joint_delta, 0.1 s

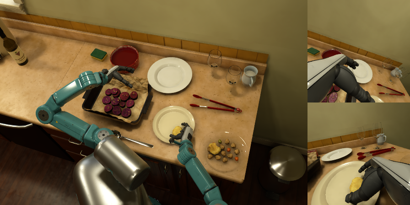R joints 95 12 -92 104 -137 39 -68, 454 192 40, -25 73 -63, 95 33 0, 50, tips 15 2 125, 15 91 126, 6 43 74. L joints 88 133 -31 131 110 -65 106, 342 434 299, 71 -47 -53, -41 -88 23, 96, tips 15 12 123, 21 -106 124, 4 -106 125. Torso joints 217. Camera 192 -435 1421, 14 52 -84, 89 -43 -12

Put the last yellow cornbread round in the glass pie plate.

R501501500500501500500501t500500500i500500500m500500500
